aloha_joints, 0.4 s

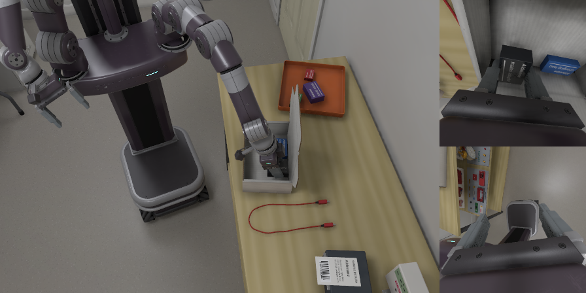R joints 32 -16 16 145 42 38 109, 271 -210 257, 28 32 -91, 12 -95 -30, 94. L joints 10 59 13 65 -31 35 79, 597 353 67, 15 33 -93, -91 42 0, 47. Torso joints 728. Base. Camera 1128 -5 1115, -54 17 -83, 36 93 -5
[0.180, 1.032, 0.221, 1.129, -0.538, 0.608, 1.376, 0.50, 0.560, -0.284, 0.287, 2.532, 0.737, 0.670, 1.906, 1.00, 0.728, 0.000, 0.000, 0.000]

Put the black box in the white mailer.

[0.180, 1.118, 0.243, 1.072, -0.582, 0.560, 1.429, 0.45, 0.561, -0.284, 0.287, 2.533, 0.737, 0.670, 1.905, 1.00, 0.728, 0.000, 0.000, 0.000]
